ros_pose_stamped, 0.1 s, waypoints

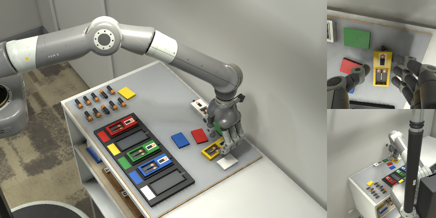R 780 -168 56, -1 0 -100, 40 -92 0, 53, tips 0 -39 176, 30 37 178, 0 37 178, -30 37 178. Base. Camera 299 -1163 1248, 19 70 -69, 96 -29 -2
pose: {position: {x: 0.7804, y: -0.1677, z: 0.0558}, orientation: {x: -0.979, y: -0.202, z: 0.006, w: 0.000}}
gripper: {position: 0.0526}
thumb: {thumb_x: 0.0000, thumb_y: -0.0388, thumb_z: 0.1755}
index: {index_x: 0.0303, index_y: 0.0370, index_z: 0.1780}
middle: {middle_x: 0.0000, middle_y: 0.0371, middle_z: 0.1782}
ring: {ring_x: -0.0303, ring_y: 0.0371, ring_z: 0.1782}
base: {forward: 0.0000, left: 0.0000, turn_left: 0.000}

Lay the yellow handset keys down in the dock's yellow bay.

pose: {position: {x: 0.7808, y: -0.1680, z: 0.0561}, orientation: {x: -0.979, y: -0.202, z: 0.001, w: 0.000}}
gripper: {position: 0.0529}
thumb: {thumb_x: 0.0000, thumb_y: -0.0379, thumb_z: 0.1756}
index: {index_x: 0.0303, index_y: 0.0368, index_z: 0.1780}
middle: {middle_x: 0.0000, middle_y: 0.0370, middle_z: 0.1782}
ring: {ring_x: -0.0303, ring_y: 0.0368, ring_z: 0.1782}
base: {forward: 0.0009, left: 0.0000, turn_left: 0.000}
